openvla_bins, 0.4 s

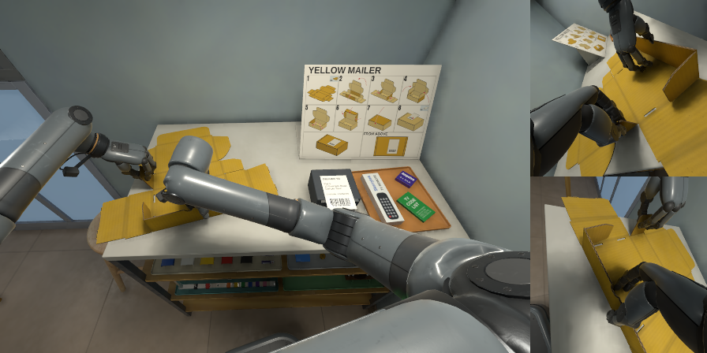R -180 95 649, 26 79 55, -66 -27 70, 47, tips 17 23 125, 27 81 126, 6 92 124, -17 93 121. L -366 -2 706, -2 58 82, -95 24 -19, 0, tips 16 -38 123, 24 -52 124, 6 -53 124, -13 -52 122. Base. Head -17 50. Camera 592, 0 -64 -77

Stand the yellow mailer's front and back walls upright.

126 127 131 130 127 129 39 129 131 126 127 120 125 128 115 127 129 120 128 128 128 128 128 128 128 0 128 128 128 128 128 128 128 128 128 128 128 128 128 128 128 128 128
